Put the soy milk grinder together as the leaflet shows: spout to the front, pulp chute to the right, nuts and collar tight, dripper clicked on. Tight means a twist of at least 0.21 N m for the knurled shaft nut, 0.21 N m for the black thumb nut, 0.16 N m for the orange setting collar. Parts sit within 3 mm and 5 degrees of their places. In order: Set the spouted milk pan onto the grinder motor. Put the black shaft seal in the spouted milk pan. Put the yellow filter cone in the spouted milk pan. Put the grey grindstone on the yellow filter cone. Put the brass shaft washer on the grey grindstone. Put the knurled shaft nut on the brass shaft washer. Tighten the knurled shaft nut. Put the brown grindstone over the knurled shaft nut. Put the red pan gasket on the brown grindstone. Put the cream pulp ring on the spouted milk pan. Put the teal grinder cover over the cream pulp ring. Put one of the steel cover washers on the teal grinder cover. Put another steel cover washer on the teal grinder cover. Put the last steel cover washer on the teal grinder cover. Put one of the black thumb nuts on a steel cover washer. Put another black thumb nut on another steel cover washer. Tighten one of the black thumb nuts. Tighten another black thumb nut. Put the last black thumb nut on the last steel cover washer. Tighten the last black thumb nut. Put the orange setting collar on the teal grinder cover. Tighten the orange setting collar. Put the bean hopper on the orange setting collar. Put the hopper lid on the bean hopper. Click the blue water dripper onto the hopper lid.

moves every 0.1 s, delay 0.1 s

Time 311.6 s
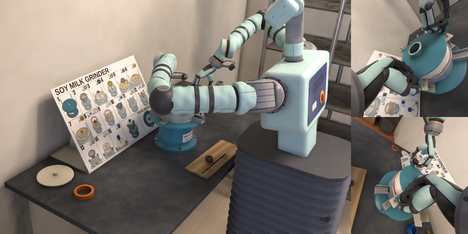C527 R538675658502600501409502458034t512515604i520562605m505562605e608611717 L497675637500600499526499404033t514484605i520438605m505438605e496633542

R499499500499449501500 L500499499501449501500m501499501
R500498499498446500500t501503500i500498500m500496500 L500498500500447501500t499496500i500502501m501502501
R501498498498444500500t500505500i500496500m500494500 L501498500500445501500t499495500i500504500m501504500
R501498498498448500500 L501498499499449501500t499495500i500505500m500505500
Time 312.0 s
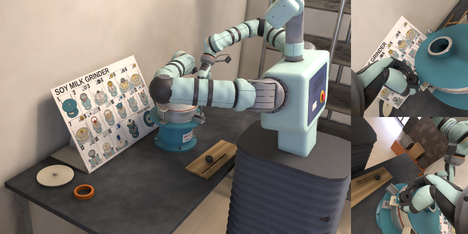C527 R537675658500600501467501405029t513518604i520560605m506560606e604622718 L497675637502600500588499452030t513482605i520440606m506439606e496626554

R501498498499463500500t500504500i500496500m500494499 L500497499499464501500t500495500i500501500m500501500
R502498498500485500500i500498500m500497499 Lt500499500i500501500
R502498498500517500500t500512497i499495499m500495498 L502498498499517501500t502489497i499504499m500504498
R501499499500543499500t500516495i499493498m500493497 L502498499499543500500t502482495i499509498m499508497
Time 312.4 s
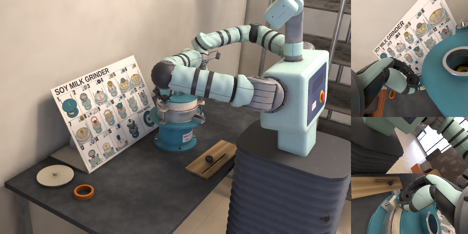C527 R537675658500600500487500401026t512519605i520558605m506557605e601625716 L497675638501600500595499470027t513480605i520441605m506440605e497623559

R500499500501554500500t502517495 L501498499500554500500m499509497
R500498500501555501500t503518495i499492498m499491497 L501498500501555500500t501483495i499510497m500510497
R500498500499552501500t503521494m499490497 L501498500501552500500t501481494i499511497
R501498499499549501500t503522493i499491498m499490496 L502498500501550500500t501479493i499512496m500510496
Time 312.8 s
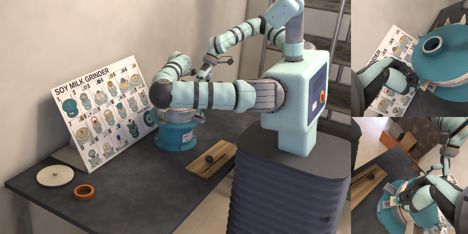C527 R537675658501600501420501441024t512520604i520557605m505557605e609613718 L497675637501600499545498411024t513478604i520442605m505441605e496632543

R501498500499549501500 L502498501501550500500i499511497
R500498500500551501500t505522493 L502498501501551500500
R500497500500553501500 L503498500501553500500
R500497499500555501500t509521494i498493498e459478471 L503498500500555500500
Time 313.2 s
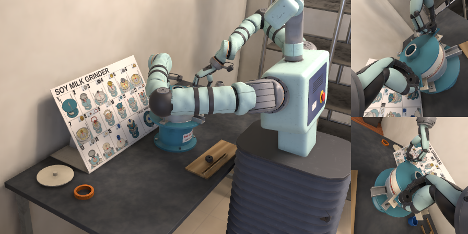C527 R537675659501600499401501513021t507521603i521556605m505555604e602608714 L497675637500600499470499405024t514479604i520443605m504443604e496637544

R500497498501555501500t511521494m500493498 L504497500500556500500
R500497498502555500500t511519494m500494498 L504497500500556499500t498480494i499509498m501506498
R500496499502542500500t506509498i500497499m500497499 L504497500500542499500t498490498i500504499m501502499
R500496499502524500500t501500500i501500500m499500500 L504498500500523500500t498500500i500499500m500499500
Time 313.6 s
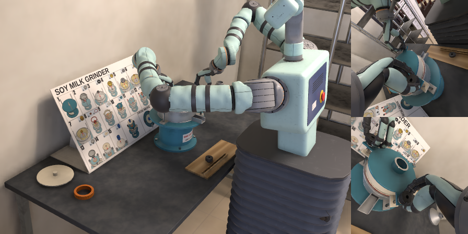C527 R537675659500600500436500577021t504522603i520555604m506555604e586596697 L497675637501600500413501451023t517479605i520445605m505444604e497639559

R500497499501511500500t502498500i500501500m500501499 L503498501500511501500t497501500i500496500m499498500
R500498499500506499500t503498500i500502500m500501499 L502498502499506501500t497501499i500495500m499497500
R501498500500487499500t503498500i500503500m500501499 L502499501499488501500t497501499i500496500m500497500
R501498500500462500500t502497500i500504500m500503500 L501500500499463501500t498501499i500497500m500497500
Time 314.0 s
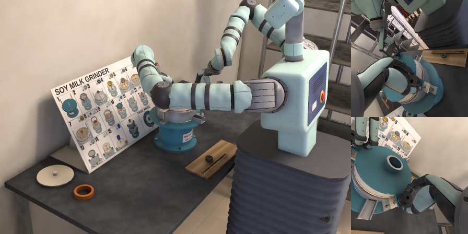C527 R537675658500600500438500578027t504518603i521557605m505557604e586595696 L497675637500600500412500452030t516483605i520441605m504441604e497639560

R501499499500449500500t502498500 L501499500499449501500t498501500
R502499500500446500500t501498500 L501498500500446500500
R502499500500445500500t500499500 L501498500500445500500
R502500500500445500500t502500500i500501500m500501500 L501498499500445500500
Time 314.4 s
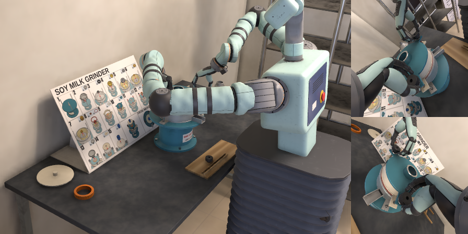C527 R537675658501600500400501510032t506515603i520560605m505560604e601608714 L497675638500600499473499404033t514484604i520439605m504439604e496637544

R502500500499447500500t504500501m500501501 L501498499501448500500i500499501m501499501
R501499500499449500500t505501501i500501501m500502501 L501499499501450500500t499500500
R500498500499450500500t505505501i500497501m500497501e506521507 L500499499500450500500t499494500i500503501m501503501
R499498500499448500500m500496501 L500499500500448501500t499495500i500505500m501504500
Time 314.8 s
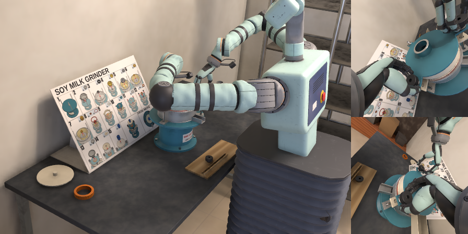C527 R537675658501600502423502437032t511517604i520561605m505561605e609615719 L497675637501600499549499413032t513483605i520438606m505439605e496629543

R500499500498454500500t502505500i500494500m500495500 L500498500500454501500t499495500i500506500m500505500
R501498498497469500500t501499500i500494500m500494500 L500498499500469502500t500496500i500502500m500500499
R501498497499484500500i499498499m500494499 L500498498499484502500t500497499i500503499m500502499
R502498498500494500500t500507499i499495499m500497499 L501497498499494501500t502487497i499506498m500506498
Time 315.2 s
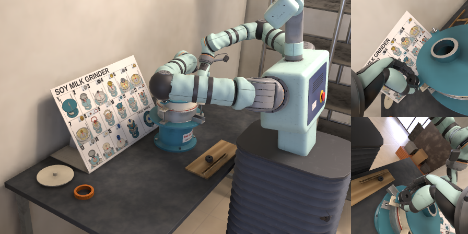C527 R537675658500600500462500408026t513518604i521557606m505555606e605623718 L497675638500600500584500446027t512481605i520442606m505440605e496625552

Rt501517496i498491497m500494497 Lt503482495i499509498m500508498
R502498499t502525493i498488496m500491495 Lt502484496
Rt502523493m500490495 Lt503483495i499510498m500508498
Ri499487496m499489495 Lt503484496i499509498m500507498
hold
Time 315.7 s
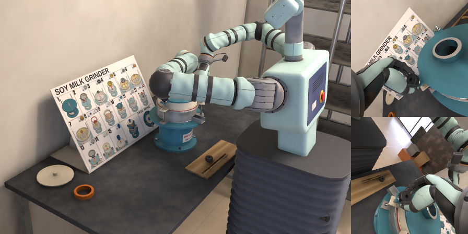C527 R537675658500600500463500407022t513520604i520556605m504554605e605623718 L497675637500600499585500447024t512479604i521443606m506442605e496625553

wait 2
L503498500
hold
Lt504483495i498509497
Rt502523493m501491497 Lt504480494i498510497m499508497
Lt504478493i498512497m499509497
Lt505477492i498512496m500510496
R502498498500506500500 L502497500501507500500
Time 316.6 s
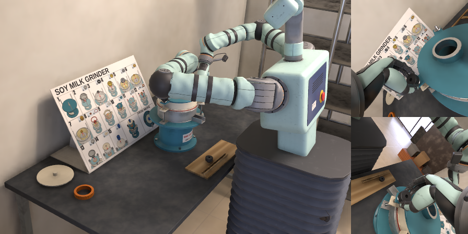C527 R537675658500600500463500407022t513520604i521556605m505554605e605623718 L497675637500600499585500447024t512479604i520443606m505442605e496625553

R502498499500514500500 L502497500501514500500
R502498499500518500500 L502498501500518500500
R502498499500518500500 L503497501500518500500
R502498499500514500500 L503497502500514500500
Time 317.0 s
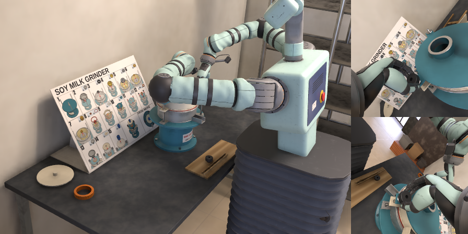C527 R537675658500600500442501418022t509520604i521554605m506554605e608619719 L496675637500600499570500429023t516478604i520442605m505442605e496627548

R501498500499509500500t507524492i498490497m499490495 L504497502500510500500t499479493i499514496m500509497
R501498500499507501500 L504497502501508500500
R502499500500499500500t510524492 L502498501500499500500
Lt496478492
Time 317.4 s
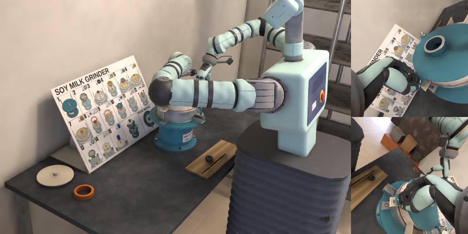C527 R537675658500600500436500423021t508521604i521554605m505554605e609618719 L496675637500600499565500424023t517478604i520442605m504444605e496628546

R502498500500499500500
hold
Rt510523493i497489497
R502499500500501500500
R502499500500508500500 Lt496478492
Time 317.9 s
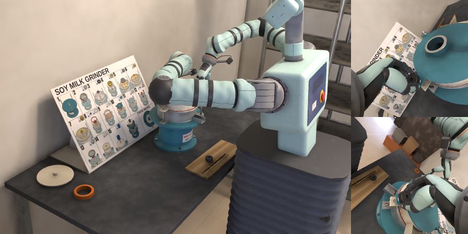C527 R537675658500600500437500422021t509521604i521555605m505554605e609619719 L496675637500600499566500425023t517479604i520442605m504444605e496628547

R502499500500515500500t511523492i497488496
R502499500500518500500
R502498500500519500500 Lt495478492
R502498500500519500500t513523492
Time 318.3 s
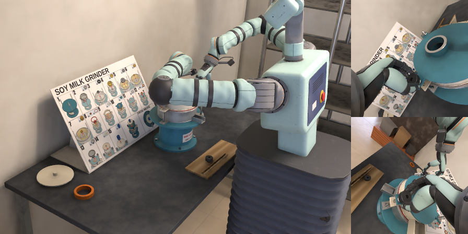C527 R537675658501600500420501440021t509521604i520555605m505555605e610615719 L496675637500600499566500425023t516479604i520442605m504444605e496628547

R501499500500519501500
R501499499500519501500
R502498499500519500500 Lt494478492
R501498499500519500500 L502498500
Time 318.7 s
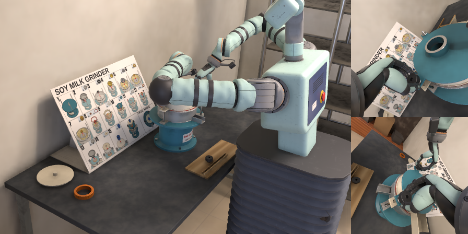C527 R537675658500600500407500464021t509521604i520555605m505554605e609613718 L496675637500600499567500425023t516479604i520443605m504444605e496628547

R501498499500519500500t514524492m499490496
R501498499500519500500
R501498499500519501500
R501498499500519501500
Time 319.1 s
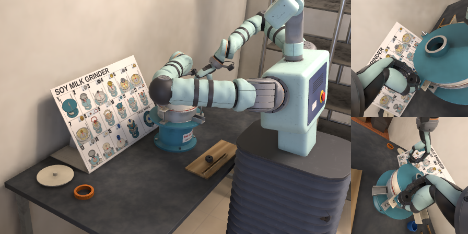C527 R537675659500600500401500490021t509521604i520555605m505554605e606611717 L496675637500600499567500425023t515479604i520443605m504444605e496628547

R501498499500520500500
R501498499501520500500 Lt494478492i498513496m501508497
R501498499501519500500e484491490
R501498498500514500500
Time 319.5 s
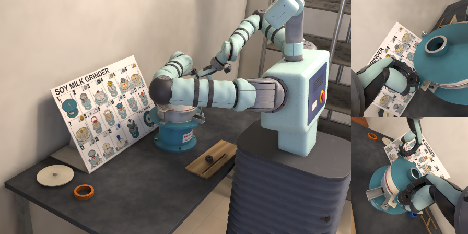C527 R537675659500600500402500517021t509521604i521555605m505554605e601609714 L496675637500600499567500425023t514479604i520442605m504444605e496628547

R500498498500510500500
R500498499500508500500
R501498499500507500500
R501498499500507500500 Lt494478493
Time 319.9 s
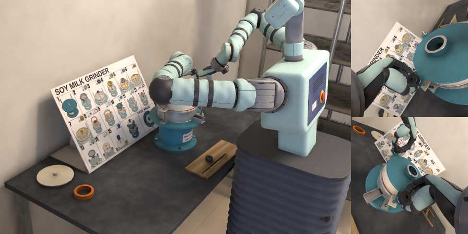C527 R537675659500600500404500528021t508521604i521555605m505554605e599607712 L496675637500600499567500425023t514479604i519442605m504443605e496628547

R501499499500499500500 L501498499500500500500
hold
hold
Ri497487496m500491497
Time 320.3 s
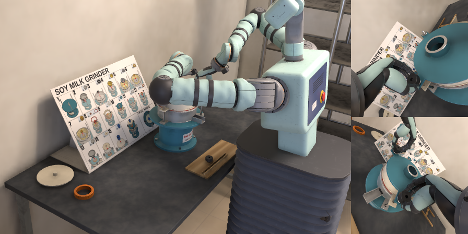C527 R537675659500600500404500527022t508521604i521555605m505554605e599608712 L496675637500600499567500426024t513479604i520442605m504443605e496628547

hold
Rt512520494i498489496m500493497 Lt496482494i499510497m500506497
Rt505507499i499496499m500497499 Lt498493498i500504499m500502499
Rt500499500i500501500m500500499 Lt500501500i500499500m500499500
Rm500501500 Li500499500m500499500
R501498499500500500500t501498500i500502500m500502500 Lt500502500i500499500m500498500
Rt502498500i500502500m500502500 Lt500502500i500498500m500498500
R501499500500501500500t502496500i500505500m500506500 Lt500506500i500495500m500495500
R501499500t504493500i500507500m500508500 Lt500506500i500494500m501493500
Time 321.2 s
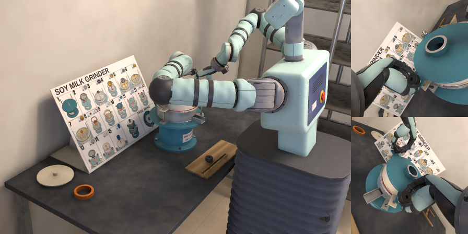C527 R537675659500600500404501527027t508517604i521558605m505557605e599608712 L496675637500600499567500426029t513482604i520439605m504440605e496628547

Rt504496500 L501498500i500496500m501495500
Rm500504500 L501489500t500502500i500499500
R501497500i499502500 L501479499
R501488499t501501500 L498477495
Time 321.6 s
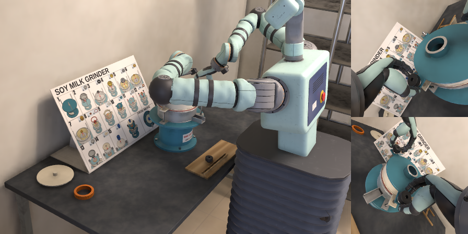C527 R537675659501600500404501527039t512513604i521564605m505564605e599607712 L496672637500600499567500425039t513487604i520435606m505435605e496625546

R502477499t501499500i500502500m501503500 L494481489
R502474497500496500500i500502500 L486490477
R502477493500491500500 L479499467
R503491484500484500500 L479505467
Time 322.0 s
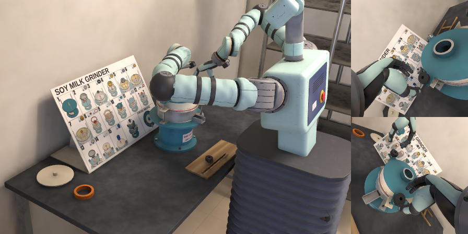C527 R537667658500600499403501523042t513512604i520566605m506567605e602602712 L492666630500600499567500425040t513487604i520435606m505435605e498623536

R504507475500477500500 L483506473
R506523469500472500500 L490504485
R507535465500470500500
R508542464500470501500 L501499500
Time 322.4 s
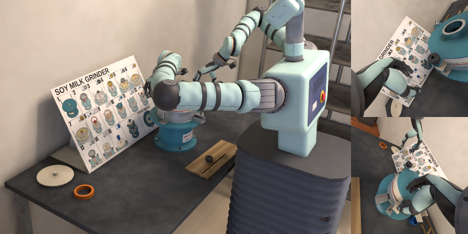C527 R539672646501600501401501487042t513512604i520567605m506567605e597612712 L485669620500600499567500425040t513487604i520435606m505435605e499624528

R508544465499471501500
R508545466499473500500
R508546467499474500500e481538489
R507548469500474500500
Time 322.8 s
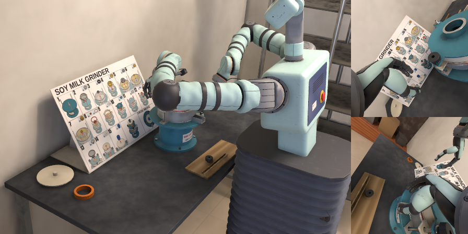C527 R543692631501600500415501447042t513512604i520567605m506567605e588629709 L486669620500600499567500425040t513487604i520435606m505435605e500624528

R507549471500475500500
R506550474499477501500 L501498500
R506550477499479501500
R505542484499483500500
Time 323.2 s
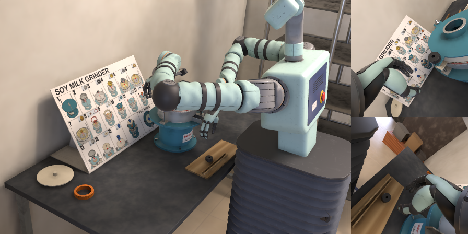C527 R545714619500600500440500420042t513512604i520567605m506567605e581644701 L485669620500600499567500425040t513487604i520435606m505435605e500623528

R503531491500489500500
R502517497500494501500
R502505500
R502500500500500500500
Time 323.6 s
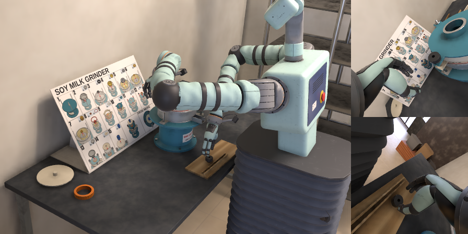C527 R546726616500600500453500412042t513512604i520567605m506567605e579648697 L485669620500600499567500425040t513487604i520435606m505435605e500623528

hold
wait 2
R501499501
R502499501 L501499501
R502499501
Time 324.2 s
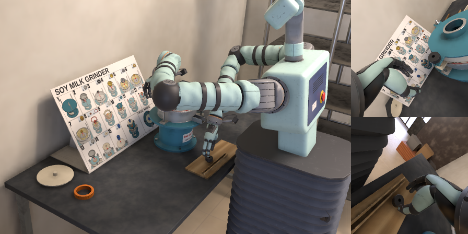C527 R546726616500600500452500412042t513512604i520567605m506567605e579648697 L485669620500600499567500425040t513487604i520435606m505435605e499624528

hold
hold
R502507500500502500500
R503515499500504500500
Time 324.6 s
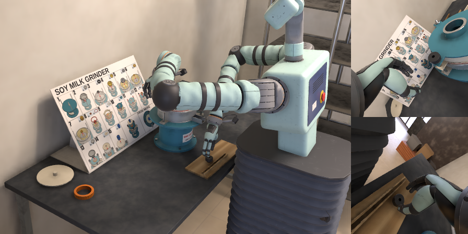C527 R546728616500600500451500413042t513512604i520567605m506567605e580649697 L485669620500600499567500425040t513487604i520435606m505435605e499624528

R503515499
R502512500
R501507501
R501501500
